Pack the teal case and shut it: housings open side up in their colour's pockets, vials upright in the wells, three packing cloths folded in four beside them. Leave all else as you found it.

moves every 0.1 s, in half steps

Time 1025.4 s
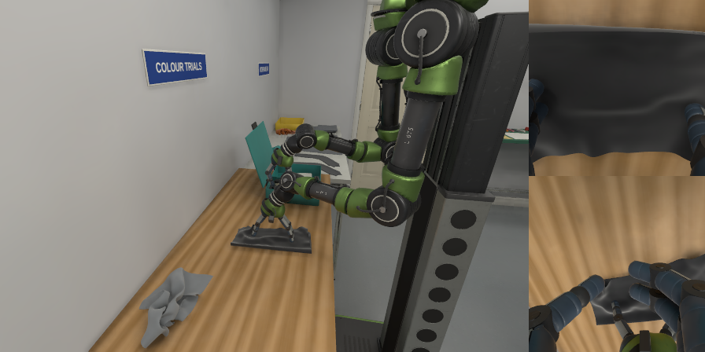C523 R513620507484599501593515465022t500480646i512519647m488519646e623584508 L507655469500600500402500521126t500574646i512426646m488427647e581585402

R501512489 L502476493t500501499
R500506494500498500500
hold
hold
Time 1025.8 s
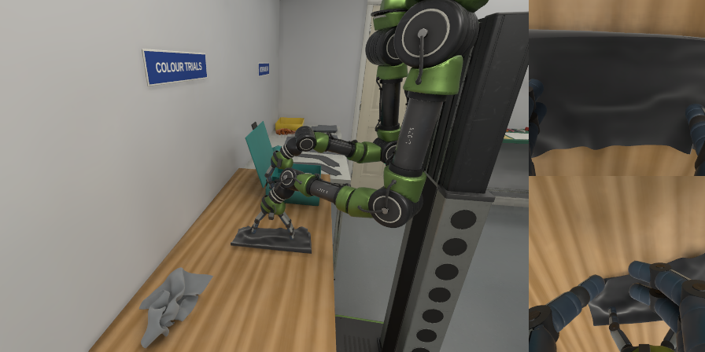C523 R513622506484599500593515466022t500480646i512519647m488519646e623584508 L507652468500600500402500521126t500575645i512426646m488426646e581585401

hold
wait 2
R502504493499500498500t500491500i500508500m500509500 L501496496t500491500i500509500m500509500
R500508487499498498500t500484500i500516500m500516500 L499492490t500487500i500512500m500512500
R499514477499496496500 L497488484503500501500t500488500i500512500m500512500
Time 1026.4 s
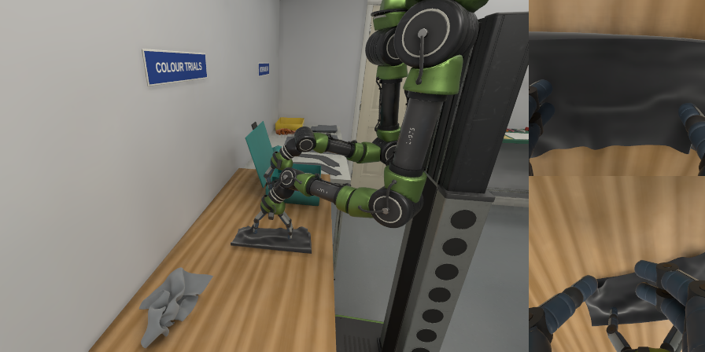C523 R512623505485599500593514467041t500470646i512528647m488528646e622584508 L507651468500600500402500521113t500565646i512435647m488435647e582585401

R497520472498494494500 L496484480t500489500i500511500m500511500
R496524468498494492500 L497484478t500488500i500512500m500511500
R496526468498494492500 L497486478502502499500t500488500i500512500m500512500
R496526468498494492500 L497488478504502499500t500489500i500511500m500511500
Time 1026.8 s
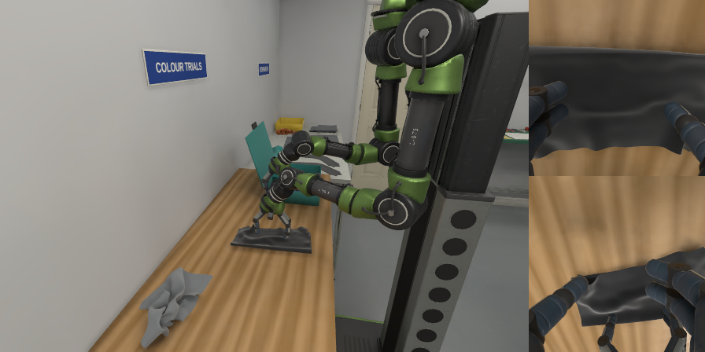C523 R512627499489599498595510470053t500464646i512535647m488534646e619584509 L506649464500600501402500521087t500552646i512448647m488448647e583585399

R496526468498494492500 L498488480t500489500i500512500m500511500
R497528470498494492500 L498490482t500488500i500512500m500512500
R497528470498494492500 L498492482502500499500t500488500i500512500m500512500
R497528470498494494500 L499496484502500499500t500497500i500502500m500502500
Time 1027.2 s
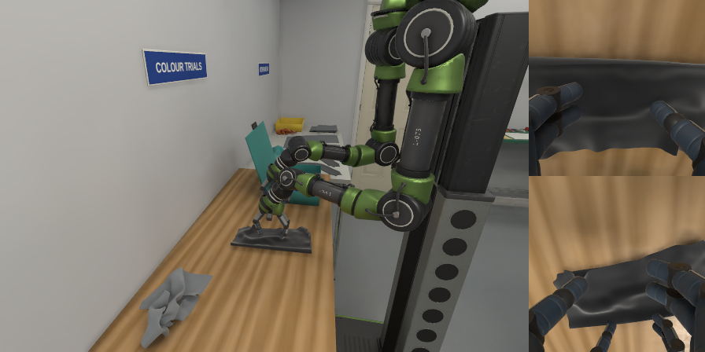C523 R511632494494600497596505473054t500464646i512535647m488535646e616585508 L505647461501600503402500522061t500539646i512461647m488461647e585585397

R497528470496492495500 L498496486t500490498i500508499m500508499
R497530472496492493500 L498496488502500499500t500498500i500501500m500501500
R497530472498494492500 L498496488502500499500t500490498i500508499m500508499
R495528472499496496500 L499500490t500501500i500501500m500501500
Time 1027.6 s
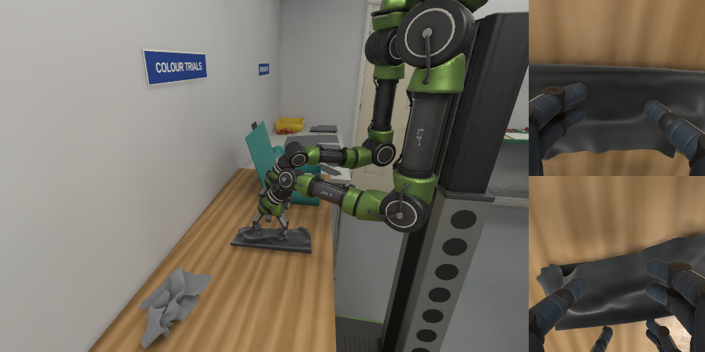C523 R510637489498600495597501477054t500464646i512535647m488535646e612585508 L505647459501600504402500522050t500533645i512466646m488465646e586585396

R497530472499498498500 L499502492502500499500t500502500
R497532472 L501504491t500504501
R497532470 L501506491
R497532472 L502510493
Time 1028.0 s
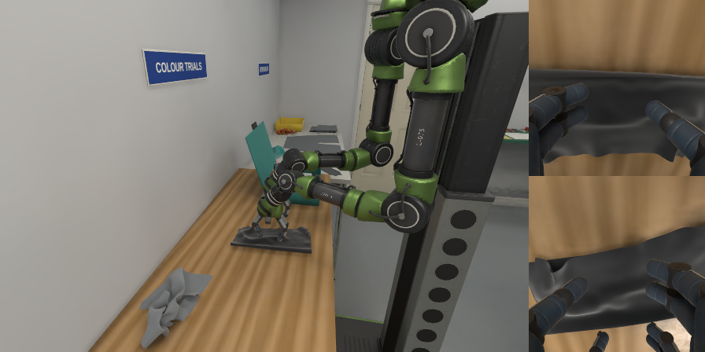C523 R509642485499600495597500478054t500464646i512535647m488535646e610585508 L504648458501600505402500522053t500536645i512466646m488465646e587585396

R496532474 L501512496
R498534480 L501514496
R500536485 L501516496
R501538489 L501520497
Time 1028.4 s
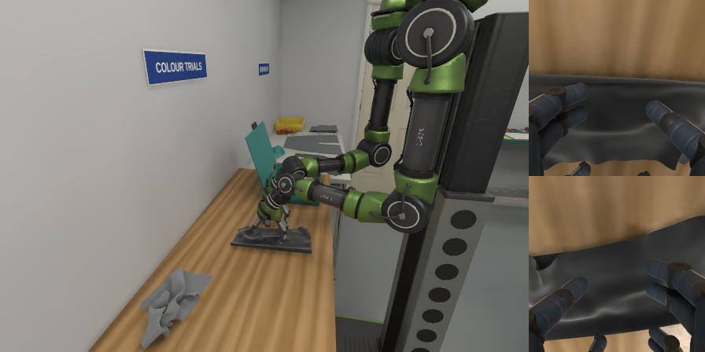C523 R508649481499600495598500478054t500464646i512535647m488535646e608585507 L504651457501600505402500522053t500536645i512466646m488465646e587585396

R500538494 L502526499
R501532497 L502526499
R502526499 L502522499
hold
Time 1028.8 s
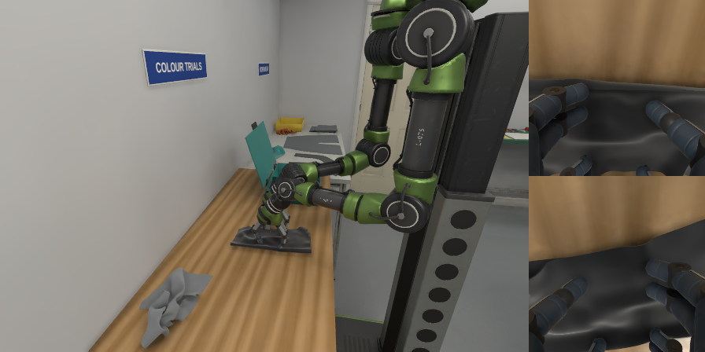C523 R508655480499600495598500478054t500464646i512535647m488535646e607585507 L504655457501600505402500522053t500536645i512466646m488465646e587585396

hold
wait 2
R503502501 L503502501
R503506501 L503506501
R501510502 L501510504
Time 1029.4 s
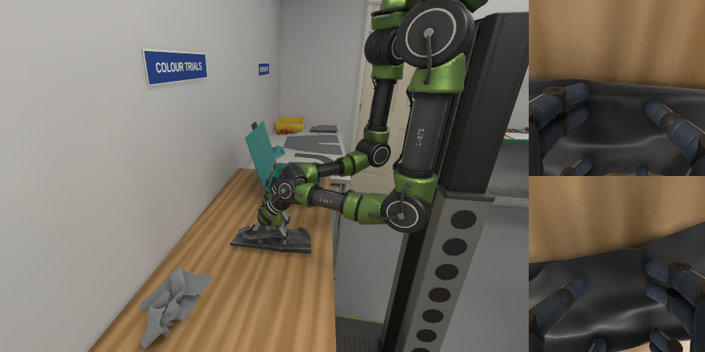C523 R508656480499600495598500478054t500464646i512535647m488535646e607585507 L504656457501600505402500522053t500536645i512466646m488465646e586585396

R501512502 L501510504
R501510502 L501510504
R503508501 L503508501
hold
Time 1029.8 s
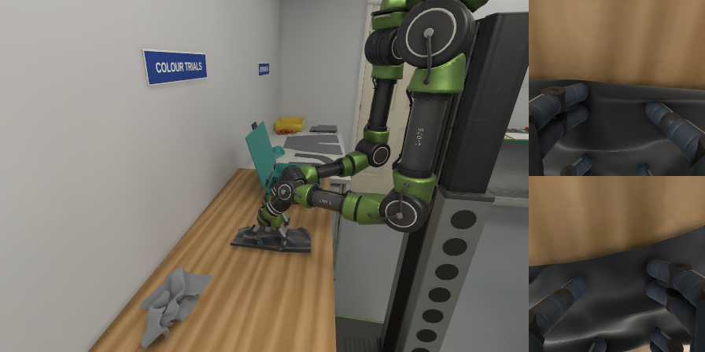C523 R508657481499600495597500478054t500464646i512535646m488535646e606585507 L504657458501600505402500522054t500536645i512465646m488465646e586585397

R503506501
Li500499501
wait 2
Rt500501500 Lt500499500
Rt500509500i500491501m500491500 Lt500491500i500508501m500509500
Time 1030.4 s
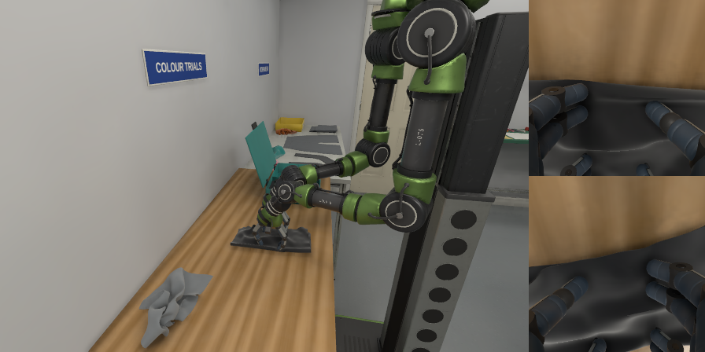C523 R508657481499600495597500478054t500464646i512535646m488535646e606585506 L504657458501600505402500522054t500536645i512465646m488465646e586585397

Rt500512500i500488501m500488500 Lt500488500i500511501m500512500
Rt500512500 Lt500488500i500511501m500512500
Rt500506500i500488500m500495500 L502508499t500495500i500512500m500506500
Rt500505500i500495500m500496500 Lt500495500i500505500m500504500
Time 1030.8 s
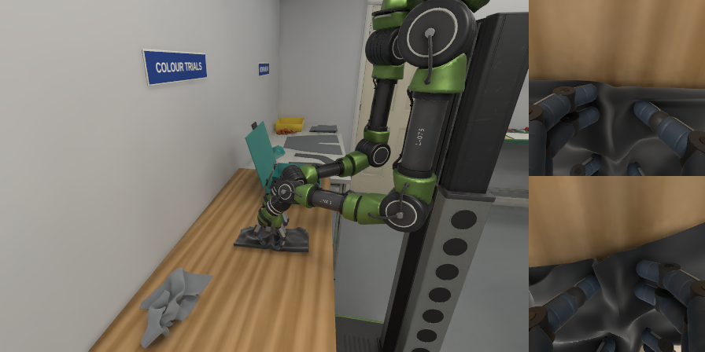C523 R508657481499600495597500478031t500476646i512525646m488524646e606585506 L504657458501600505402500522032t500525645i512475646m488477646e586585397

Ri500495500m500496500 Li500505500m500503500
Rt500501499i500499500m500500501 Lt500499500i500499500m500500501
Rt500504499i500497500m500498500 Lt500497499i500503500m500502500
Rt500507498i500494499m500496499 Lt500494498i500506499m500505499
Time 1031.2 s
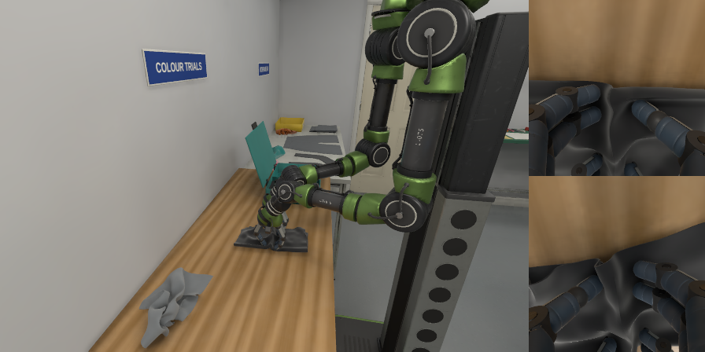C523 R508657481499600495597500478026t500479645i512523646m488522647e606585506 L504657458501600505402500522028t500522645i512477646m488478647e586585397

Rt500508498m500495498 Lt500493498m500506498
Ri500494499
Rt500504499i500496500m500497499 Lt500496499i500504500m500503499
Rt500501500m500499500 Lm500502500
Rt500499501i500500501m500500501 Lm500502500
